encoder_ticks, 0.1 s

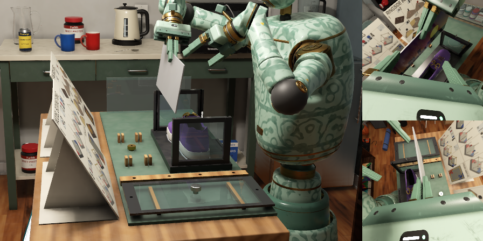R joints 116 20 -84 95 -89 65 -35, 491 91 320, 11 69 -71, 99 0 15, 4. L joints 82 57 -31 142 116 -103 -134, 421 159 333, 60 -50 -63, -79 -51 -35, 110. Torso joints 270. Base. Camera 831 1816 647, -20 -94 -29, -98 20 3
3363,2277,1095,3128,1041,2788,1647,4,2979,2693,1691,3664,3368,871,518,110,270,0,0,2048

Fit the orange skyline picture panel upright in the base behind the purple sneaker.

3363,2279,1093,3130,1038,2787,1648,0,2978,2693,1691,3664,3368,872,518,110,270,0,0,2048
